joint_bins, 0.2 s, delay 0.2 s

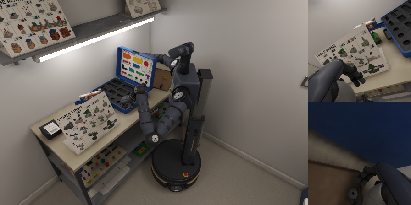R joints 50 68 -52 41 118 -71 -83, 501 -616 45, 0 0 -100, 74 67 0, 38, tips 15 20 124, 24 74 125, 6 74 125, -10 40 66, -21 39 59. L joints 58 53 -30 133 70 -101 41, 437 202 279, 0 0 -100, -94 34 0, 21, tips 15 -29 125, 24 -65 125, 7 -65 125, -10 -41 66, -21 -39 60. Torso joints 731. Base. Camera 246 1231 1192, 1 -77 -64, -100 -3 2

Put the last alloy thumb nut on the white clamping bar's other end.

127 128 128 129 129 129 128 41 128 136 128 128 119 128 128 120 128 128 128 128 128 128 128 128 128 128 128 128 128 128 57 128 128 128 128 128 128 128 128 128 128 128 128 128 128 128 128 128 128 128
